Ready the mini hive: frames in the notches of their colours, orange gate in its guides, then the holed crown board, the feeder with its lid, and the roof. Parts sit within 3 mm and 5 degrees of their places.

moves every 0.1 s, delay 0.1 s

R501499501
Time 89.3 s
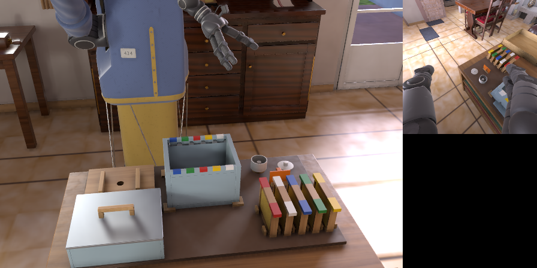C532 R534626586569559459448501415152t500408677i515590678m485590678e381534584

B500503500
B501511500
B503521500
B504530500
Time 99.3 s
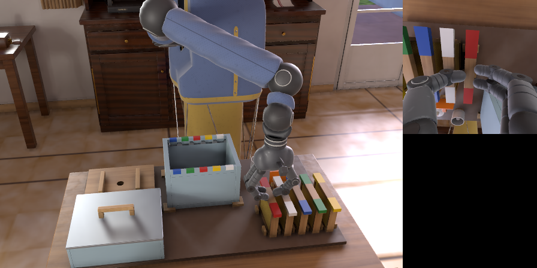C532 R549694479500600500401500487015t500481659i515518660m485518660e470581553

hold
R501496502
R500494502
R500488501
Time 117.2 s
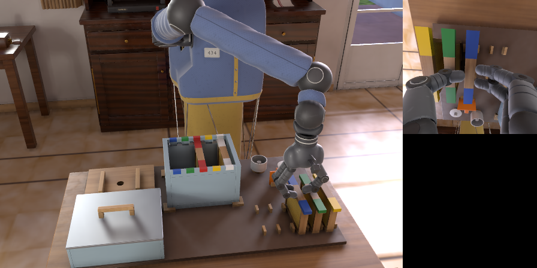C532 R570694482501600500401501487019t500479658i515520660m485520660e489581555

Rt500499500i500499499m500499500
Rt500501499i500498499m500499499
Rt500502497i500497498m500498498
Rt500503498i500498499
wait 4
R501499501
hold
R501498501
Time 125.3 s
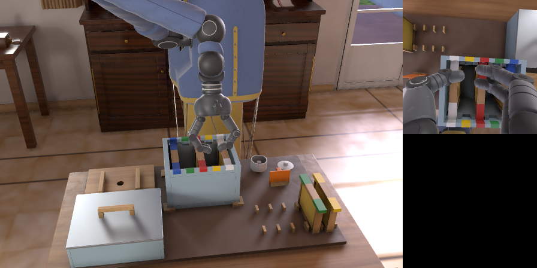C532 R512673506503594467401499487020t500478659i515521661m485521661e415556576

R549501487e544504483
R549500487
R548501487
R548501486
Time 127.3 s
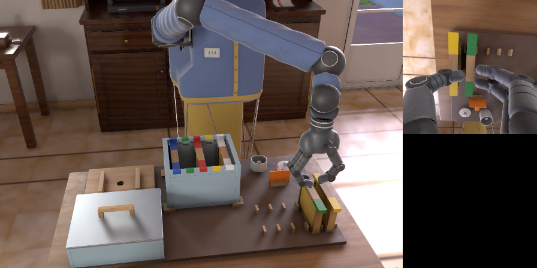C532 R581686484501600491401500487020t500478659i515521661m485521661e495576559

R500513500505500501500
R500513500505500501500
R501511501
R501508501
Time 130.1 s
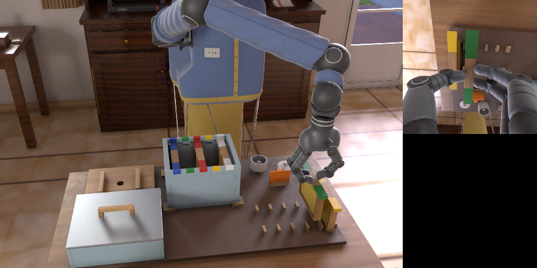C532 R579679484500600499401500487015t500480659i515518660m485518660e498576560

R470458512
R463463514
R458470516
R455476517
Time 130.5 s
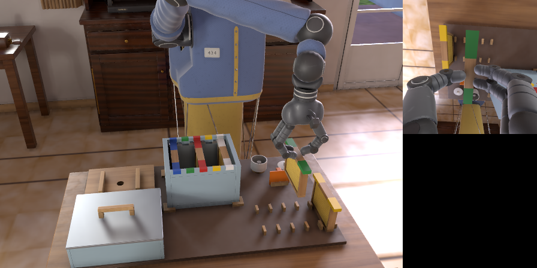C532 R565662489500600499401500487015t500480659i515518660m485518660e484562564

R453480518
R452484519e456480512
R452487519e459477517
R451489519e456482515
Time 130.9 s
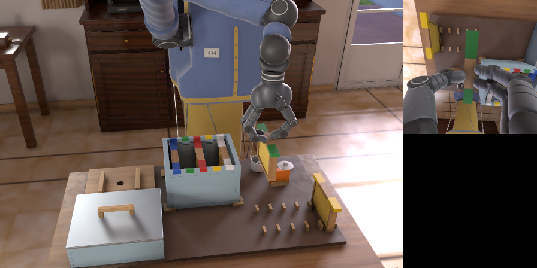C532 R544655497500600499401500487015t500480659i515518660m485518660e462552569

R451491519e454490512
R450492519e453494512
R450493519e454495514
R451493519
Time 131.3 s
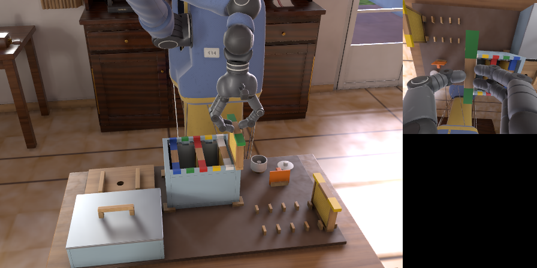C532 R521651506500600499401500487014t500480659i515518660m485518660e439546576

R451495519
R451497519
R454500518
R460503516
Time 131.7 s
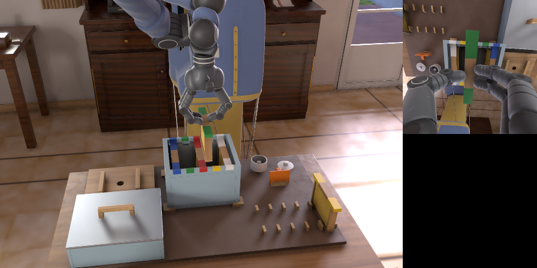C532 R499650514501600499401501487014t500480659i515518660m485518660e418544585

R472507512e476504509
R484509507
R494505504
hold
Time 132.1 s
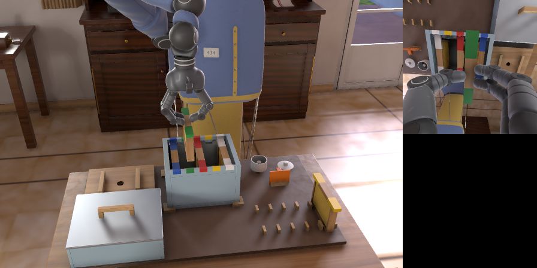C532 R488654518500600500401500487014t500480659i515518660m485518660e406546590

hold
R501507501500500501500
R501518502501500501500
R501531502502500501500
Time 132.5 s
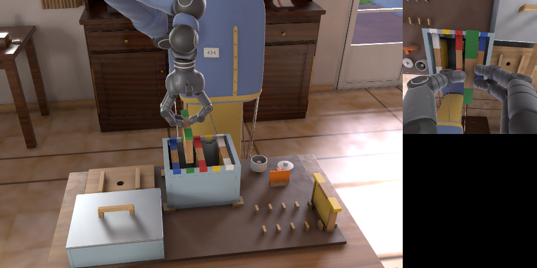C532 R488656519499600500401499487014t500480659i515518660m485518660e405547589

R500539501502500501500
R500539501502500500500e500520484
R501534501501500500500
R501524502
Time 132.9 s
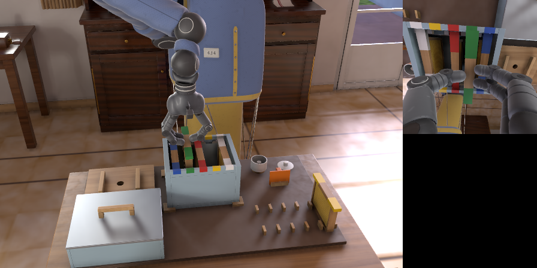C532 R488673518499600504401499487014t500480659i515518660m485518660e406554583

R501515502500500500500
R501507500
R501502499
R501501499498500500500
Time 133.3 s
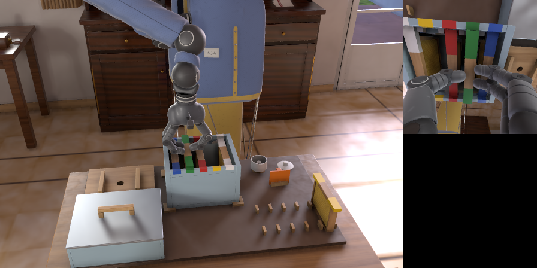C532 R488680518498600504401499487014t500480659i515518660m485518660e406558579

R501503501497500499500
R501506502497500499500
R501508502
R501507502498500500500t500504497m500498500
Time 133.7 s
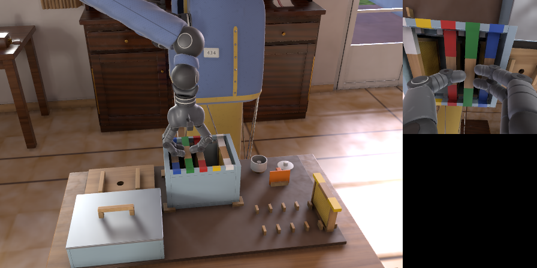C532 R488683518499600501401499487014t500480659i515518660m485518660e404560579

R501505501499500500500
hold
hold
R500500501t500503498i500498499m500498499
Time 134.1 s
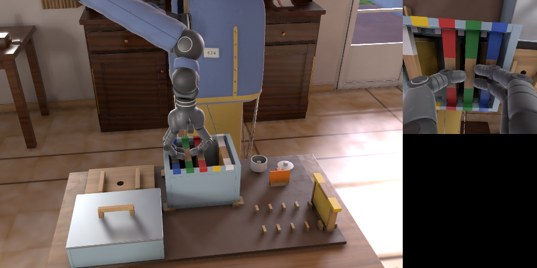C532 R488685518499600500401499487015t500481658i515518661m485518661e404561578

Rt500501500i500499500m500499500
Rt500499500i500501500m500501500
Rt500498500i500502500m500502500
hold
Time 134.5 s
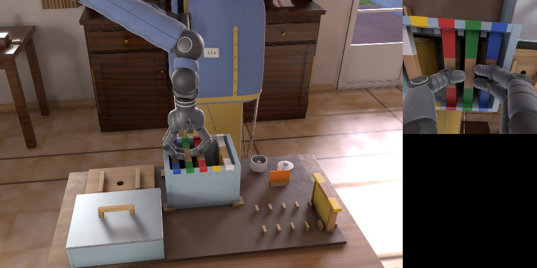C532 R488685518499600500401499487015t500480658i515518660m485518660e404561578

hold
hold
R504491501499500500500t500498501i500503501m500503501
R509483499498500500500t500497500i500504501m500504501
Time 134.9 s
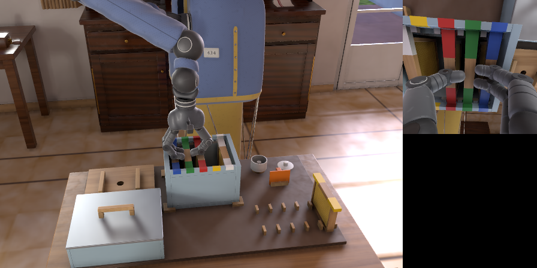C532 R488685518499600500401499487017t500479658i515519660m485519660e404561578

R522481496494500499500t500499500i500502500e511490501
R534484492490500499500m500501500
R540488491486500498500
R542493491484500497500m500499499
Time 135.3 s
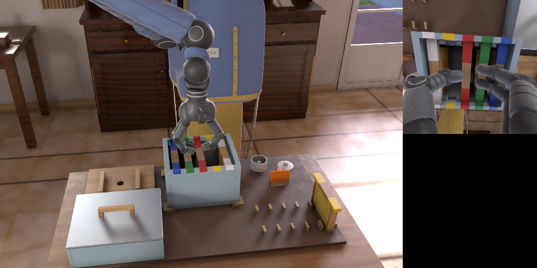C532 R496678515500600491401499487022t500477658i515522660m485522661e409557579

R544495490484500498500e523495493
R547495489485500498500e531496490
R549497488490500498500e536499487
R550498487495499499500
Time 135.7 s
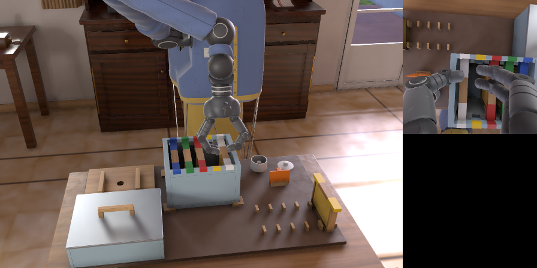C532 R518676509503594467401499488021t500478658i515521660m485521660e420554575

R550498486498499499500
R549499486
R549499486
R550499487e547507489
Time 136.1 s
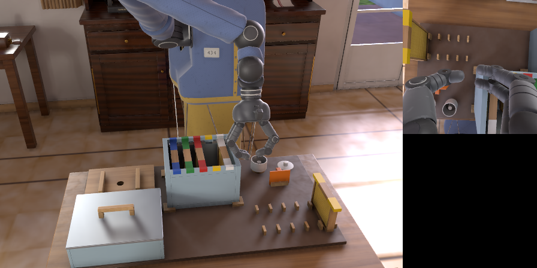C532 R540676502504594465401499487021t500478658i515521660m485521660e440555569

R550499486e548507491
R549500486501500500500e548510491
R549502486505500500500e551515491
R549502485509500501500
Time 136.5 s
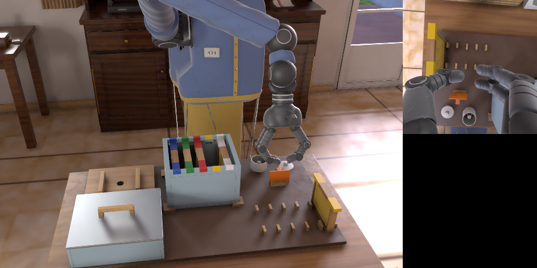C532 R562676495503595468401499487021t500478658i515521660m485521660e462558565

R549504484512500502500
R549505485513500502500
R544510487511500501500
R536513490507500500500
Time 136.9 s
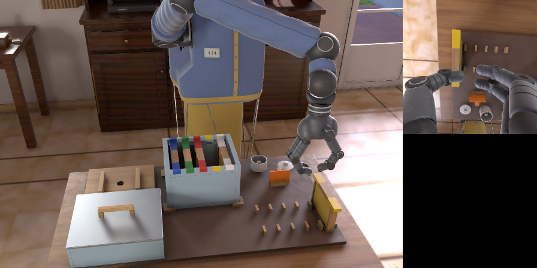C532 R583679488501599487401499488021t500478658i515521660m485521660e490567562

R522514494503500500500
R510513498
R502507500
hold
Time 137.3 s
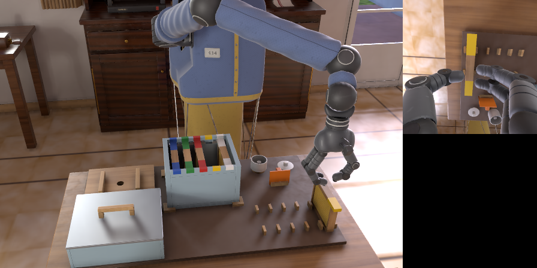C532 R592686485501600492401500487021t500478658i515521660m485521660e506577562

hold
hold
R501504500503500500500
R501510500505500501500
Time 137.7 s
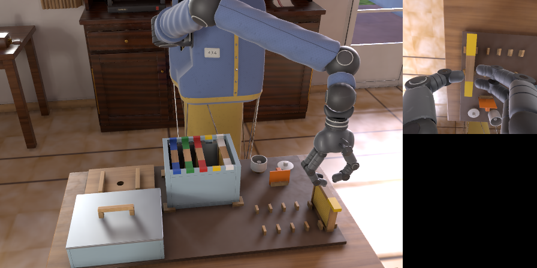C532 R592686485501600492401500487021t500478658i515521660m485521660e505577562

R501514500505500501500
R501513500505500501500
R500510500
R500507501t500504501i500495500m500496500
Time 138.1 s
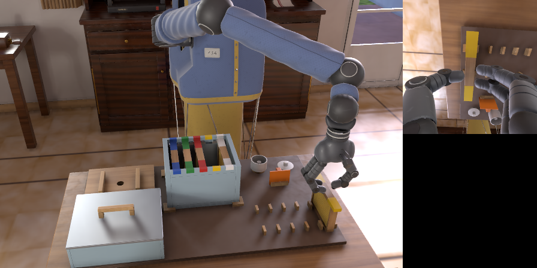C532 R592692484500600500401500488021t500478658i515521660m485521660e511583561

R500504502m500495500
Rt500504500i500495500m500495500
Rt500501500i500495500m500495500
Rt500500499i500499499m500499500
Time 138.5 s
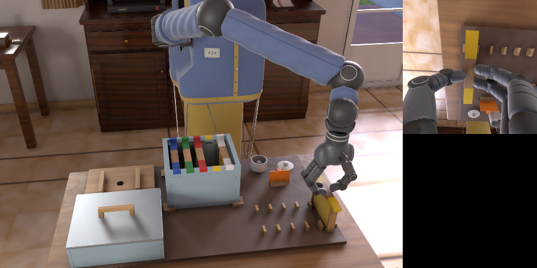C532 R592694485500600500401500488015t500480659i515518661m485518660e511584560

Rt500503497i500498498m500499498
hold
Rt500504498i500497499m500498499
Rt500504498
Rm500497499
Rm500497499
hold
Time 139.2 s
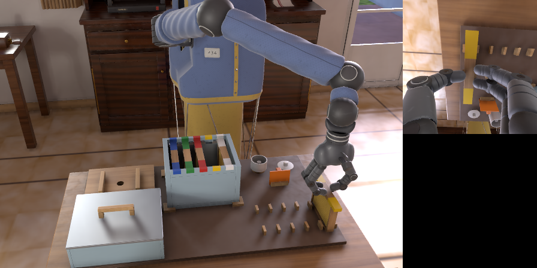C532 R592694485500600500401500487015t500480659i515517660m485517660e511585560

R500498501
hold
R500497501
R500495501
R500489501
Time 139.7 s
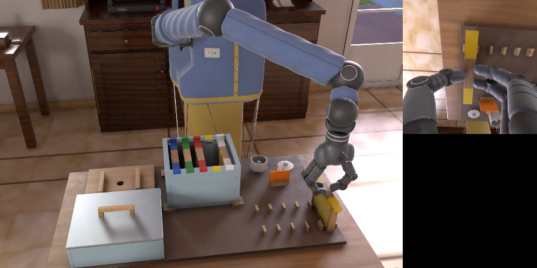C532 R592694484500600500401500487015t500480659i515517660m485517660e511584560

R500482502
R497475503
R491471505
R481469509
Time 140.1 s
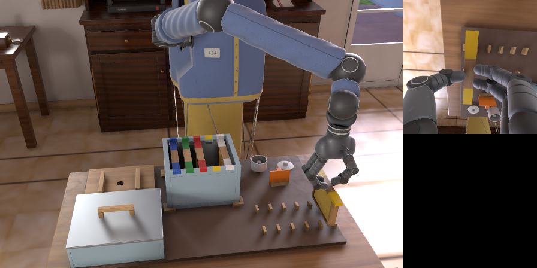C532 R591687485500600500401500488014t500480659i515517660m485517660e510580562

R471467513
R464469516
R461472517
R460476517
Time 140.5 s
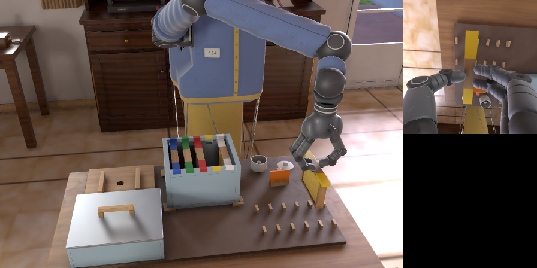C532 R580673490500600499401500488014t500480659i515517660m485517660e495568563

R459477518
R458478518
R459479519
R458481519
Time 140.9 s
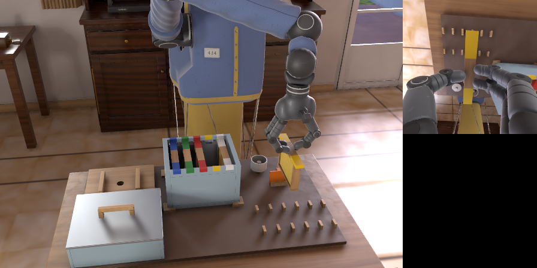C532 R564665496500600499401500487014t500480659i515517660m485517660e474557566

R458482519
R458482518
R457483519
R457484519e459488514
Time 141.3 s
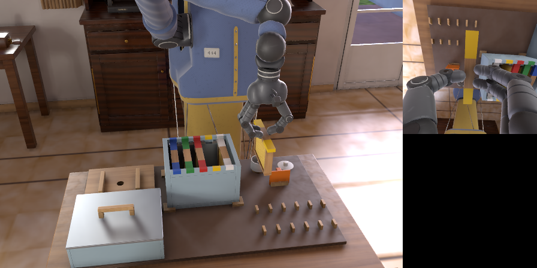C532 R543656506500600499401500487014t500480659i515517660m485517660e453550571

R457485520
R457487520
R457491519
R460498517
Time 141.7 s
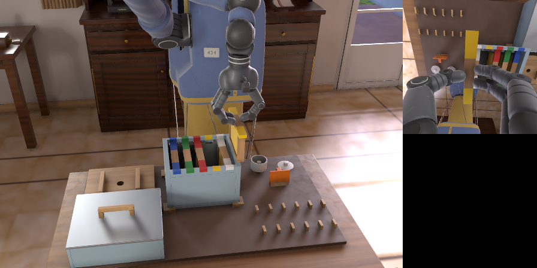C532 R523650514500600499401500488014t500480659i515517660m485517660e433545578

R466505515
R479510510
R491511505
R499507503e499503498
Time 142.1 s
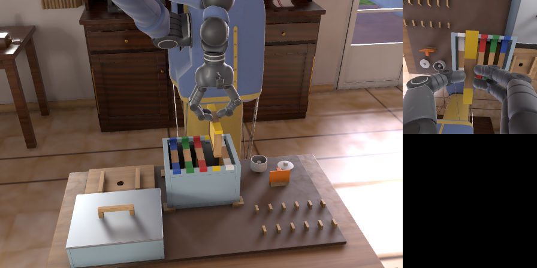C532 R508652520500600499401500487014t500480659i515517660m485517660e418547582

R501501502e501500500
hold
hold
R500508501
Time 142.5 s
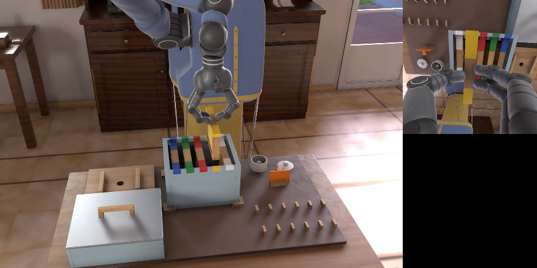C532 R508654521500600500401500488014t500480659i515517660m485517660e418547582

R500519501
R500531501
R500538501501499501500
R501538501502500501500e503520484
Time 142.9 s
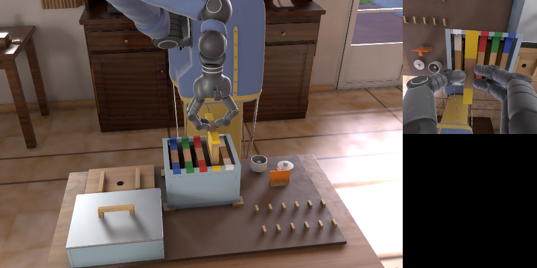C532 R507660521500600500401500488014t500480659i515517660m485517660e417551579

R502533501502500500500e502517486
R501524502
R500516502
R501508500
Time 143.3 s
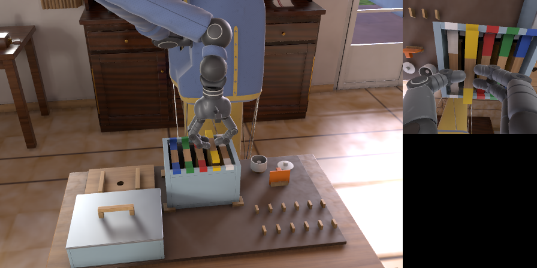C532 R507678521499600503401499487014t500480659i515517660m485517660e418558573

R501503499
R501501500499500500500
R501503501497500500500
R501506502497500500500
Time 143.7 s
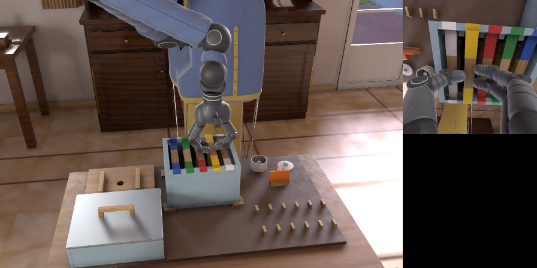C532 R507681520499600502401499487014t500480659i515517660m485517660e418560572

R500508502497500499500
R501507501
R501504501
R501502501
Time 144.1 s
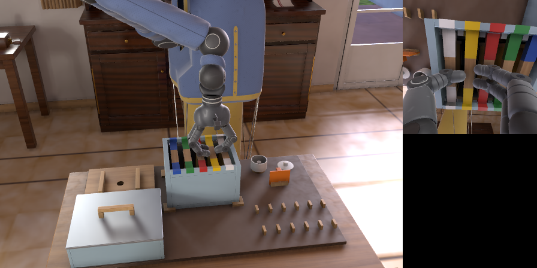C532 R507684521500600498401500487014t500480659i515517660m485517660e416562572

hold
hold
Rt500502499i500498499m500498499
Rt500501500i500499500m500500501
Rt500498500i500502500m500502500
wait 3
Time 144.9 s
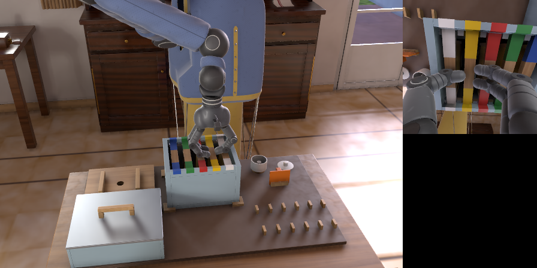C532 R507685521500600498401500487016t500479658i515518660m485518659e416562571

hold
R501492502
R501484502498500500500m500502501
R501476502494500500500i500501500m500501500
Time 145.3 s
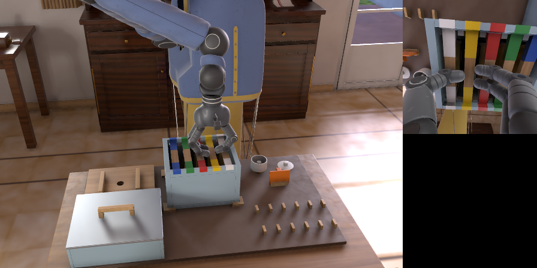C532 R507683521500600498401500487018t500478658i515519660m485519660e416562572

R501473502491500499500t500501500e491485515
R501477503492500499500e491488513
R501483502494500499500
R501491501497500500500
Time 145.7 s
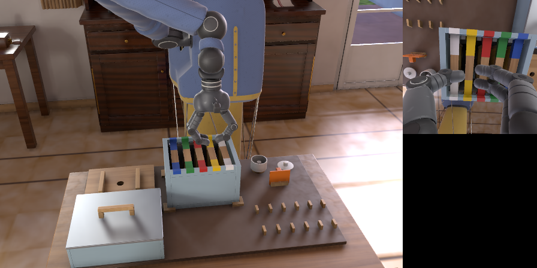C532 R507673521501599487401499487018t500479658i515519660m485519660e413556578

hold
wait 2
Rm500500501
Rt500492508i500508507m500508508
Rt500473518i500530518m500530519
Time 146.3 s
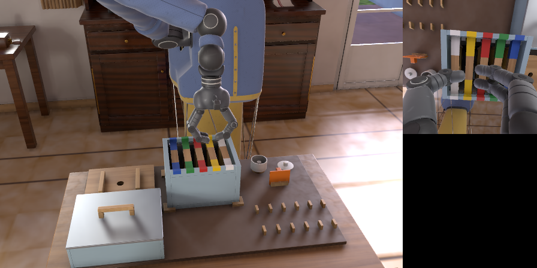C532 R507672521501599485401499487018t500479658i515519660m485519660e412555579

Rt500446520i500549519m500548519
Rt500440510i500556510m500555510
Rt500460501m500538501
Rt500479496m500520498
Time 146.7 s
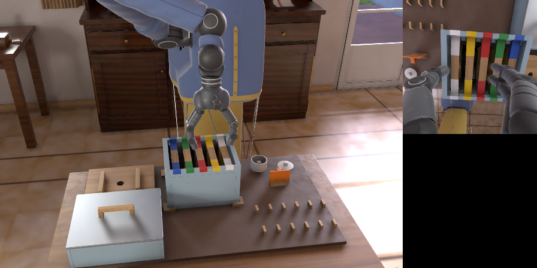C532 R507672521501599485401499487113t500430681i515566681m485565681e412555579

Rt500492498i500511498m500512498
Rt500495499i500507499
hold
R502498501t500504500i500496500m500496500
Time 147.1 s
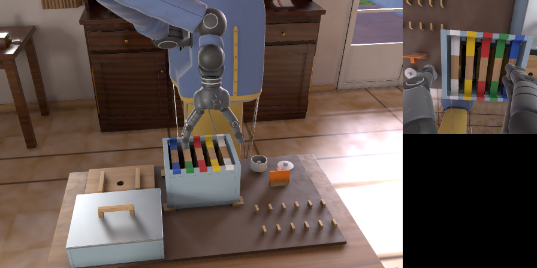C532 R507672521501599485401499487152t500408677i515589678m485589678e412555579

R509495503499502500500t500512500i500488500m500488500
R518492505499503499500i500489500
R529492508498505499500t500510499i500490499m500490499
R538495510498507500500t500508499i500489499m500490499
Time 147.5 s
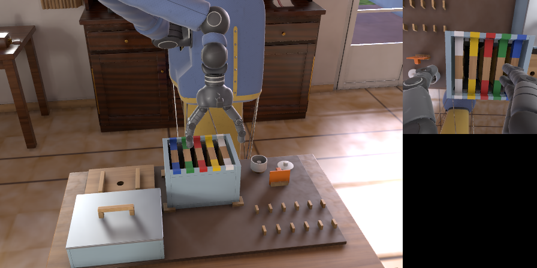C532 R511671522501599484401500489139t500418677i515579679m485580679e415554578

R543498511498507500500t500507500i500489500m500489500e537495490
R542500510498507499500t500506500i500488500m500488500e535496491
R538500510498506499500t500507500i500487500m500488500
R535500510499506499500t500507500i500488500m500488500
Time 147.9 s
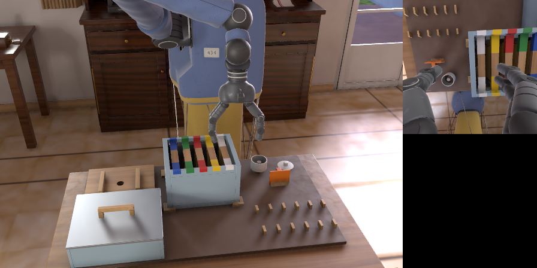C532 R529670525500598481400500500117t500427677i515567678m485567678e430551574

R533502509499506499500t500508500i500488500m500488500
R531503508498505499500t500508500i500488500m500488500
R528504507498504499500t500509500i500488500m500488500
R526504507499504499500t500509500i500488500m500488500e525503495
